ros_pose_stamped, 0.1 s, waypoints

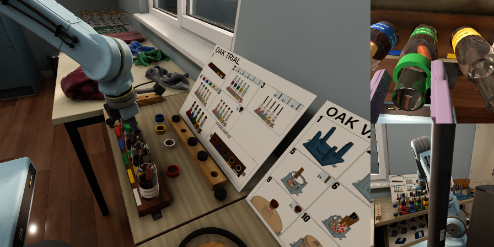R 513 -3 144, 16 4 -99, 27 -96 0, 46. Base. Camera 460 -444 477, 33 73 -60, 91 -41 1
pose: {position: {x: 0.5133, y: -0.0035, z: 0.1445}, orientation: {x: -0.987, y: -0.137, z: -0.083, w: 0.009}}
gripper: {position: 0.0465}
base: {forward: 0.0000, left: 0.0000, turn_left: 0.000}

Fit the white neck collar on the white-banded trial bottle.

pose: {position: {x: 0.5134, y: -0.0036, z: 0.1440}, orientation: {x: -0.987, y: -0.133, z: -0.088, w: 0.007}}
base: {forward: -0.0002, left: 0.0000, turn_left: 0.000}
